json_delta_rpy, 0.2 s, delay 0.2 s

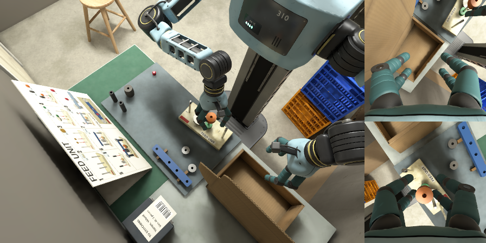R 378 64 124, 18 29 -94, 85 -53 0, 43, tips 19 -30 131, 19 30 131, -19 21 130, -19 -25 132. L 395 291 247, 14 -20 -97, -81 -58 0, 58, tips 19 37 131, 19 -37 131, -19 -38 131, -19 38 131. Base. Camera 673 217 847, -28 -28 -92, -73 69 1

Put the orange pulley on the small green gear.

{"right": {"position": {"x": 0.1, "y": 0.4, "z": -0.4}, "middle": {"middle_x": 0.0, "middle_y": 14.3, "middle_z": 6.1}}, "left": {"grip": 0.53}}
